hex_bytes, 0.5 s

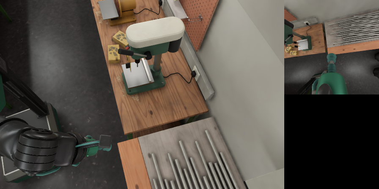R -83 549 119, 56 80 21, 33 2 -94, 40. Camera 1934, 1 90 44, 100 -1 0

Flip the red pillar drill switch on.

7A13E3A9E7658A551A000
